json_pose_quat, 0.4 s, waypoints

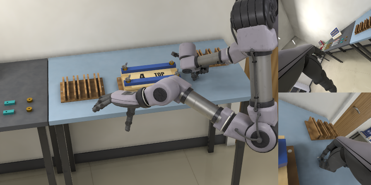R 337 -399 16, 0 -1 -100, -33 -94 0, 5, tips 14 31 125, 21 59 127, 5 44 74, -11 40 66, -27 38 59. L 432 342 310, 41 23 -89, -91 21 -36, 96, tips 15 12 123, 26 -105 124, 5 -106 125, -16 -106 122, -40 -102 103. Base. Camera -85 1400 1264, 30 -75 -59, -94 -35 -3
{"right": {"position": [0.337, -0.399, 0.016], "rotation": [0.003, 0.986, -0.170, 0.001], "gripper": 0.005, "thumb": [0.014, 0.031, 0.125], "index": [0.021, 0.059, 0.127], "middle": [0.005, 0.044, 0.074], "ring": [-0.011, 0.040, 0.066], "little": [-0.027, 0.038, 0.059]}, "left": {"position": [0.432, 0.342, 0.310], "rotation": [0.235, -0.626, 0.743, -0.046], "gripper": 0.096, "thumb": [0.015, 0.012, 0.123], "index": [0.026, -0.105, 0.124], "middle": [0.005, -0.106, 0.125], "ring": [-0.016, -0.106, 0.122], "little": [-0.040, -0.102, 0.103]}, "base": [0.000, 0.000, 0.000]}

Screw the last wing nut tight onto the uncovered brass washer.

{"right": {"position": [0.337, -0.398, 0.024], "rotation": [0.002, 0.986, -0.169, 0.000], "gripper": 0.000, "thumb": [0.015, 0.040, 0.122], "index": [0.021, 0.052, 0.124], "middle": [0.005, 0.044, 0.070], "ring": [-0.011, 0.040, 0.061], "little": [-0.027, 0.038, 0.056]}}
